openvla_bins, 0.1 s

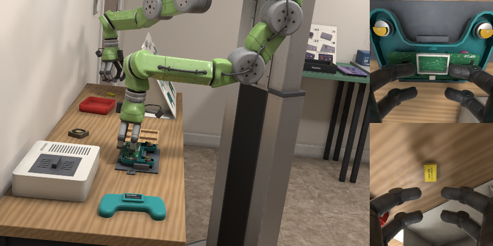R -294 -172 2159, 7 98 19, 55 -19 81, 24, tips 18 -20 131, 18 20 130, -18 20 130, -18 -20 131. L -171 73 1523, -18 93 31, 0 31 -95, 41, tips 18 29 131, 18 -28 131, -18 -27 130, -18 27 131. Base. Camera 1380, 11 -95 -30

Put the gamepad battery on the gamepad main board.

128 129 128 128 128 128 48 128 128 128 128 128 128 128 128 128 128 128 128 128 125 126 128 130 128 82 128 128 128 128 128 128 128 128 128 128 128 128 128 128 128
